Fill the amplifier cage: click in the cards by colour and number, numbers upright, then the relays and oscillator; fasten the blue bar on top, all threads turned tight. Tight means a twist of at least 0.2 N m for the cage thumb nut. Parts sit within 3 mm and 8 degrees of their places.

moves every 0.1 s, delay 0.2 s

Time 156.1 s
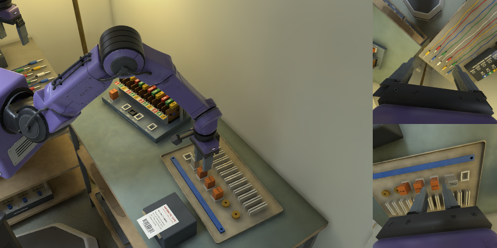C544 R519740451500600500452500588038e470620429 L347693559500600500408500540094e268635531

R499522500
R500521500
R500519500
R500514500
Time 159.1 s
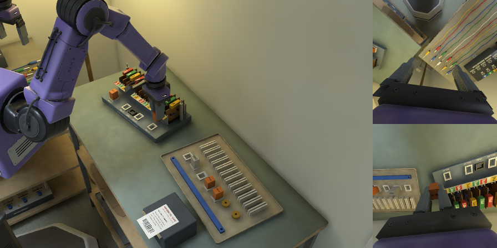C544 R477725498500600500438501579021e444606454 L347693559500600500408500540094e268635531

R450502556500493501500
R451507555500494500500
R454516552501495500500
R459526545
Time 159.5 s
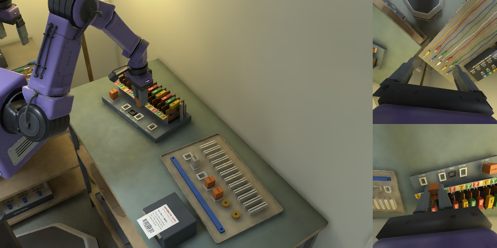C544 R461725515500600499432501574021e437609465 L347693559500600500408500540094e268635531

R471531532501498501500
R482530520
R492522510
hold
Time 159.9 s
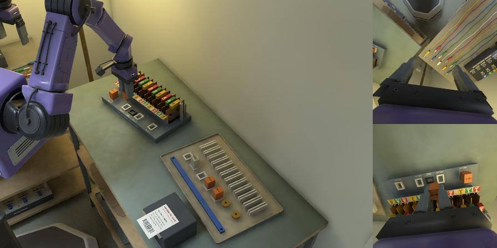C544 R449733528500600499430501571021e433616476 L347693560500600500408500540094e268635531

hold
hold
hold
R500505500
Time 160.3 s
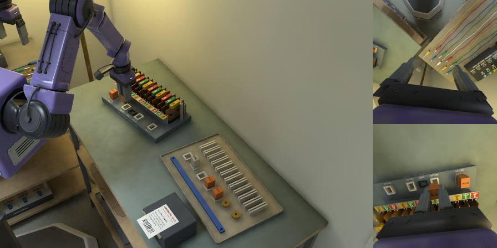C544 R448737530500600500430500571021e433618478 L347693559500600500408500540094e268635532

R500511500
R500514500
R500514500
R500512500
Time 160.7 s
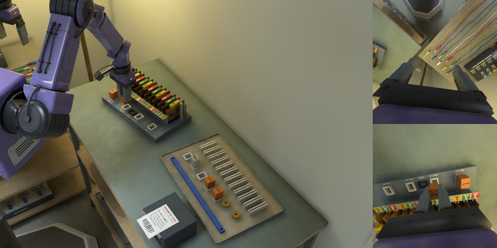C544 R448739530500600500430500571021e433619479 L347693559500600500408500540094e268635532

R500512499
R500512499
R500514500
R500517500
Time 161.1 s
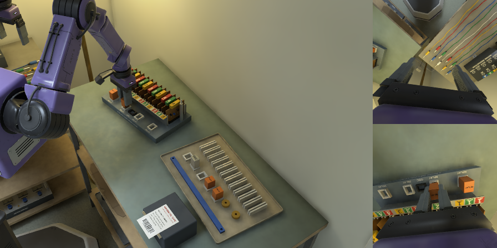C544 R448742530500600500430500571021e434621480 L347693559500600500408500540094e268635532

R500519500
R500518500
R500515500
R500506500
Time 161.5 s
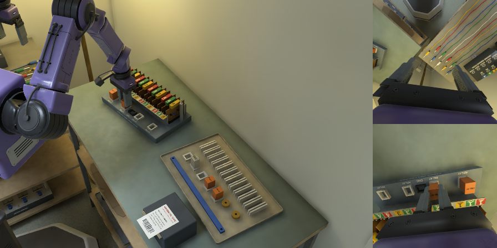C544 R448744530500600501430500571021e434622482 L347692559500600500408500540094e268635532

R500499500
R500498500
R500497500500500500500
hold
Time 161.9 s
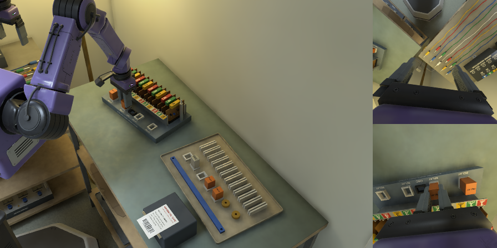C544 R448744530500600500430500571021e433622481 L347693559500600500408500540094e268635532

hold
hold
R500500500
hold
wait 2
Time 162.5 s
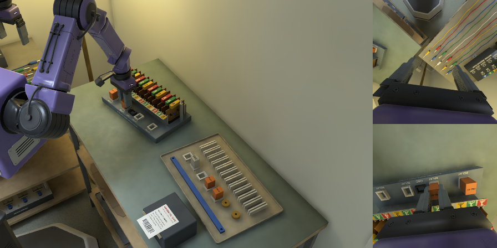C544 R448744530500600500430500571021e433622481 L347693560500600500408500540094e268635531

R500500500500500500510
R500500500500500500508
R500499499
R500491499
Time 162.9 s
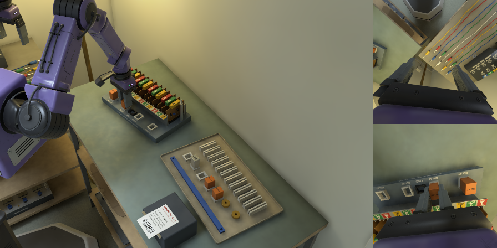C544 R448744530500600500430500571030e433622481 L347693559500600500408500540094e268635532

R500479499
R503463497
R506450493500501500500
R515446483500502500500
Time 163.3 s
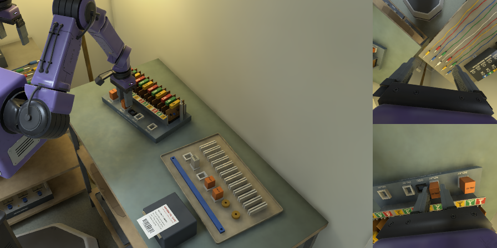C544 R448740530500600500430500571029e433619478 L347693560500600500408500540094e268635532

R525450470500503500500
R535463459500503500500
R541477451500504500500
R544491446499505500500
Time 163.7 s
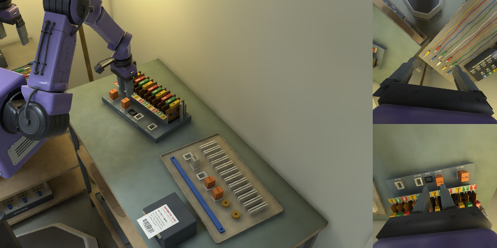C544 R453724524500600501431500573029e434609466 L347693560500600500408500540094e268635532

R546500444499506500503
R546507444499506500500
R547512444499506500500
R547514444499506500500
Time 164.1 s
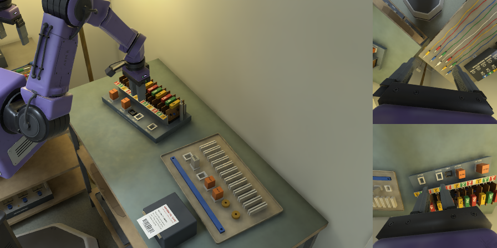C544 R467720508500600501435500576032e440605455 L347693559500600500408500540094e268635532

R547515444500506500503
R546515443500506500500
R546515443500506499500
R546514443499506499500
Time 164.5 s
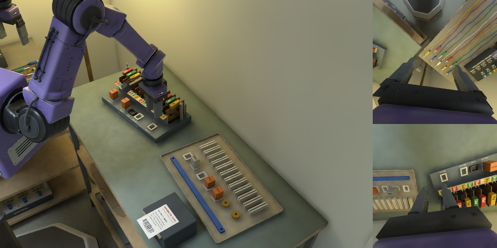C544 R482725490499600501440499580035e448606447 L347693559500600500408500540094e268635532

R547514444499506499503
R547514444499506500500
R547515444499506500500
R547515444499505499500
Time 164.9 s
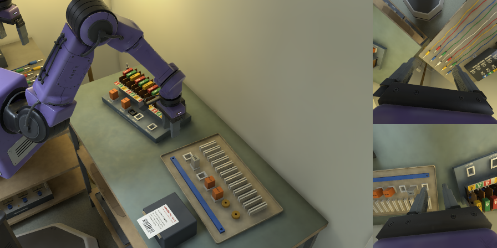C544 R497729473500600501446499584038e457609439 L347693559500600500408500540094e268635532

R547515444499505499500e523517482
R546514445e521518487
R544514448500503499500e520519493
R537514456e519518495
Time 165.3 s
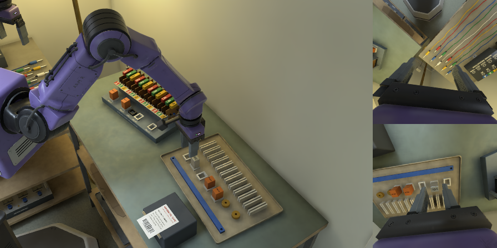C544 R511734455499600500451499587038e465614432 L347693559500600500408500540094e268635531

R528514467e517517495
R517511479
hold
hold
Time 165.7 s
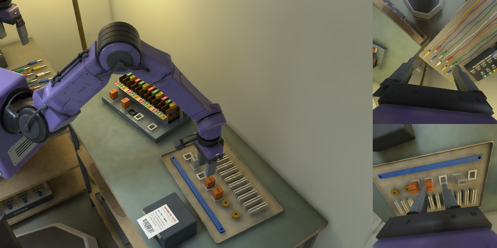C544 R523738442500600501452499588038e470620430 L348693559500600500408500540094e268635531

R501500499
hold
hold
R500508501
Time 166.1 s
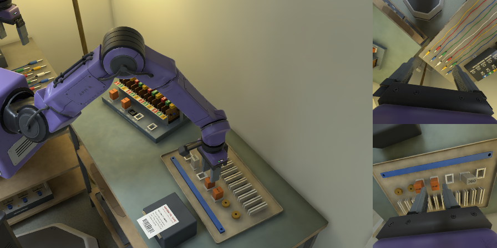C544 R524739440500600500452500588038e471620430 L347693559500600500408500540094e268635531

R500516501499501500500
R499522501
R500522500
R500521500
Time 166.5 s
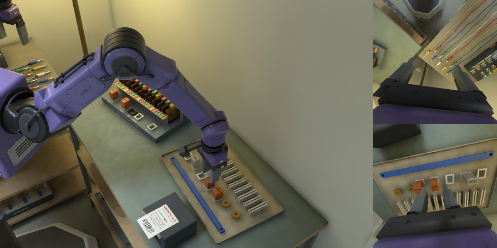C544 R524742440500600500453500588038e473622431 L347693559500600500408500540094e268635531

R500518499
R499513500
hold
hold
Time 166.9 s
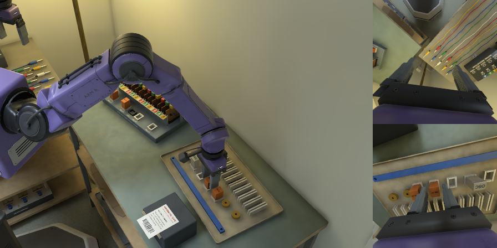C544 R524749440500600499453500588038e475626432 L347693559500600500408500540094e268635531

R500500500500500500471
hold
hold
hold
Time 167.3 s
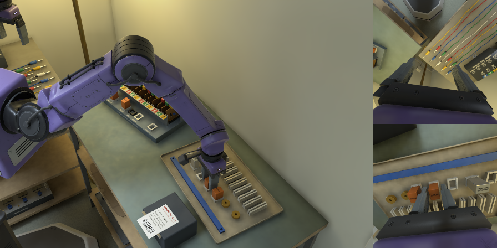C544 R524750441500600500453500588021e476627432 L347693559500600500408500540094e268635532

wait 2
R500490500
R499478501
R494462507
R487451515
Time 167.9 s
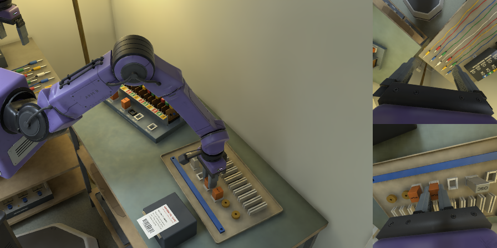C544 R524748441500600500453500588021e475625431 L348693559500600500408500540094e268635532

R476450528500499501500
R467456540500497501500
R459468550500495501500
R455478555500494501500
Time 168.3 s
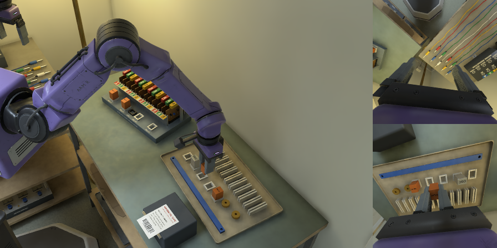C544 R518733448500600500452500588021e465614434 L347693559500600500408500540094e268635532

R452486558500493501500
R451491559500493501500
R450495559501492500500
R450496559501492500500
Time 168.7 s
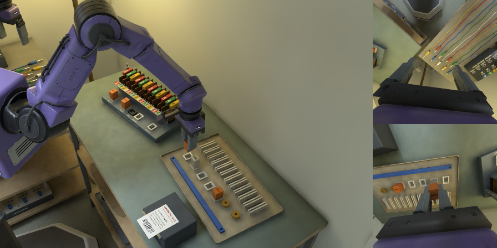C544 R504727465500600499446501584021e454608443 L347693559500600500408500540094e268635532

R450497560501492500500
R450496560500492501500
R450497560500491501500
R450498560500492501500
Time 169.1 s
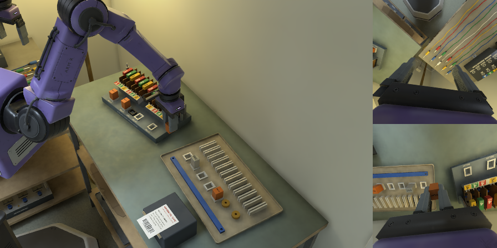C544 R488725484501600500439501579021e445606452 L347693559500600500408500540094e268635531

R450501561501492501500
R451506560501493501500
R454516556501494501500
R459526549
